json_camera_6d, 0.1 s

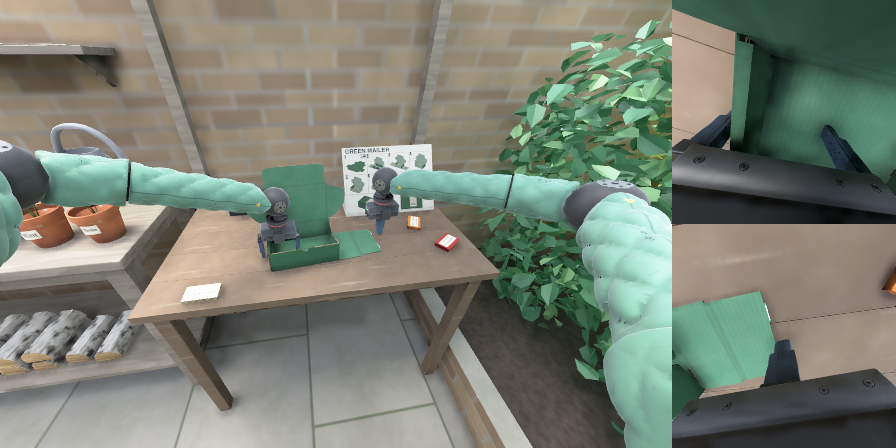R 166 26 904, 1 82 57, 97 -14 19, 0. L -198 100 844, -5 81 58, 97 -10 22, 110. Base. Head -9 34. Camera 1384, 0 -82 -57
{"right": {"position": [0.166, 0.026, 0.904], "rotation": [-0.241, -0.555, 0.796, 0.970, -0.143, 0.194], "gripper": 0.000}, "left": {"position": [-0.198, 0.100, 0.844], "rotation": [-0.243, -0.571, 0.784, 0.969, -0.105, 0.224], "gripper": 0.110}, "base": [0.000, 0.000, 0.000], "head": [-0.149, 0.599]}

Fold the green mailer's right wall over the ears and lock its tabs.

{"right": {"position": [0.167, 0.028, 0.905], "rotation": [-0.247, -0.552, 0.796, 0.969, -0.149, 0.198], "gripper": 0.000}, "left": {"position": [-0.199, 0.103, 0.846], "rotation": [-0.244, -0.573, 0.782, 0.968, -0.102, 0.228], "gripper": 0.110}, "base": [0.000, 0.000, 0.000], "head": [-0.148, 0.600]}
